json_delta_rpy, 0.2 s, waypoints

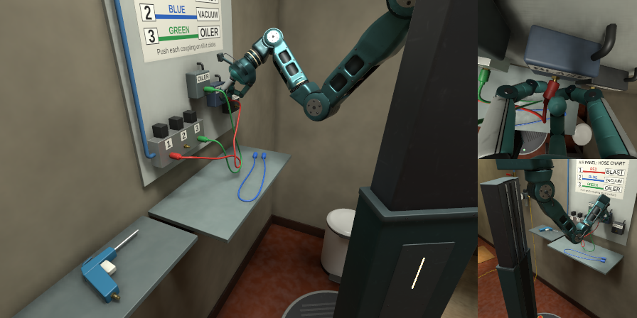R 387 409 259, 30 43 -85, 70 -71 -11, 18, tips 0 -27 149, 4 2 143, 18 -11 99. Base. Camera -584 417 502, 89 -3 -45, -5 -100 -2

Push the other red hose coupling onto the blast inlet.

{"arm": {"position": {"x": 6.2, "y": 13.2, "z": 0.2}, "rotation": {"roll": 0.6, "pitch": -0.5, "yaw": -0.4}, "grip": 0.02, "thumb": {"thumb_x": 0.0, "thumb_y": 26.9, "thumb_z": -11.1}, "index": {"index_x": -11.5, "index_y": -6.8, "index_z": -9.0}, "middle": {"middle_x": 0.1, "middle_y": 0.4, "middle_z": 0.0}}, "base": {"forward": 0.2, "left": 0.0, "turn_left": 0.0}}
